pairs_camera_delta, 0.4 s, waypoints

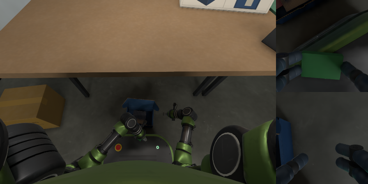R 262 190 930, 3 24 97, 99 9 -5, 40, tips 0 -29 145, 12 28 146, -12 28 146. L 6 302 780, 0 50 87, 79 53 -30, 55, tips 0 36 145, 12 -36 147, -12 -36 146. Base. Head 0 60. Camera 1111, 0 -50 -87

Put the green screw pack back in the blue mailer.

R: position x=+0 y=+0 z=+0 grip=-1 thumb thumb_x=+0 thumb_y=+0 thumb_z=+0 index index_x=+0 index_y=+0 index_z=+0 middle middle_x=+0 middle_y=+0 middle_z=+0 | L: position x=+0 y=-12 z=-20 rotation rx=-0.1 ry=+0.0 rz=+0.0 grip=-15 thumb thumb_x=+0 thumb_y=-13 thumb_z=-2 index index_x=+0 index_y=+11 index_z=-1 middle middle_x=+0 middle_y=+11 middle_z=-1 | base forward=+0 left=+0 turn_left=+0.0
